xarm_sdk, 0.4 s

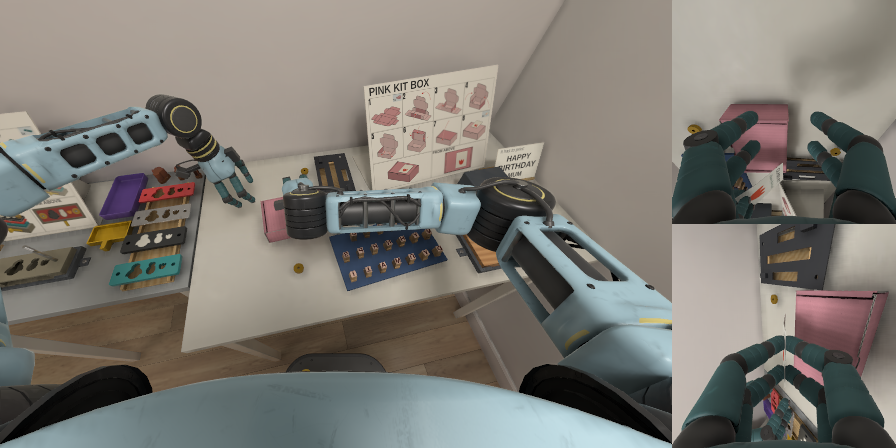R 508 95 134, 75 21 -62, -60 -17 -78, 0, tips 19 -4 130, 19 6 129, -19 5 129, -19 -5 130. L 535 242 110, 6 -23 -97, 97 26 0, 54, tips 18 35 131, 19 -35 131, -19 -35 131, -19 35 131. Base. Head 0 56. Camera 125 2 564, 56 0 -83, 0 -100 0
right.set_servo_cartesian([508.4, 95.3, 133.8, -128.4, 0.0, -74.2])
right.set_gripper_position(0)
right.move_thumb(18.7, -3.9, 129.9)
right.move_index(18.6, 5.8, 129.5)
right.move_middle(-18.6, 5.2, 129.2)
right.move_ring(-18.6, -4.6, 129.6)
left.set_servo_cartesian([534.8, 242.1, 110.3, -179.9, 14.0, 105.2])
left.set_gripper_position(408)
left.move_thumb(18.4, 35.1, 130.9)
left.move_index(18.6, -34.7, 131.0)
left.move_middle(-18.6, -35.1, 131.2)
left.move_ring(-18.6, 35.3, 130.6)
base.move(0.0, 0.0, 0.0)
head.move(-0.1, 55.9)

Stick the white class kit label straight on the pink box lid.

right.set_servo_cartesian([508.0, 94.0, 119.0, -128.4, 0.0, -74.2])
right.set_gripper_position(3)
right.move_thumb(18.7, 23.0, 111.1)
right.move_index(18.6, -29.9, 101.0)
right.move_middle(-18.6, -30.2, 101.0)
right.move_ring(-18.6, 30.2, 100.7)
left.set_servo_cartesian([538.9, 243.1, 110.4, -180.0, 13.6, 105.1])
left.set_gripper_position(543)
left.move_thumb(18.4, 46.1, 130.9)
left.move_index(18.6, -45.7, 131.0)
left.move_middle(-18.6, -46.1, 131.2)
left.move_ring(-18.6, 46.3, 130.6)
base.move(-0.2, 0.0, 0.0)
head.move(-0.1, 55.8)
